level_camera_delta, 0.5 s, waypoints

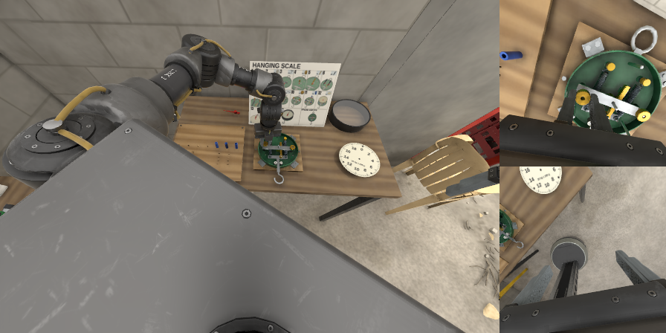R 458 317 74, 0 100 0, 83 0 -56, 110. L 74 657 459, -1 100 0, 99 1 12, 23. Base. Head 34 63. Camera 725, 0 89 45, 100 0 0

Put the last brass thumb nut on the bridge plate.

R498499499 L499503501500500500477 B500500500 E496499
